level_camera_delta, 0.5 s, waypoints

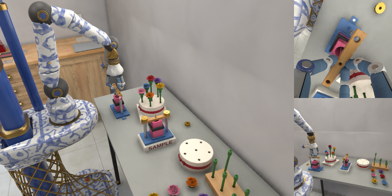R -196 581 1046, 0 100 -1, 92 0 39, 13, tips 0 -20 147, 8 9 143, -8 9 143. Base. Camera 735, -3 53 85, 100 5 0

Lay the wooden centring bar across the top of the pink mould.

R500506500495500509487t500512494i496491496m505492496
